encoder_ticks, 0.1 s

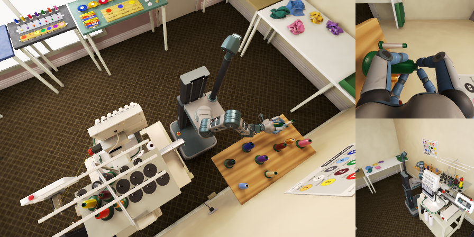R joints 28 -78 18 128 -37 -48 16, 437 429 148, 28 96 -3, 69 -18 70, 37, tips 0 -35 157, 19 0 152, 0 21 152, -37 0 158. Torso joints 592. Base. Camera 480 -475 1338, -33 18 -93, 45 89 1
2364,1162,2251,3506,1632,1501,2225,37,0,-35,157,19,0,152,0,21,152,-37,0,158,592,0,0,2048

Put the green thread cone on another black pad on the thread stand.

2336,1180,2152,3510,1699,1576,2309,22,0,-23,153,18,0,152,0,19,152,-17,0,150,592,0,0,2048
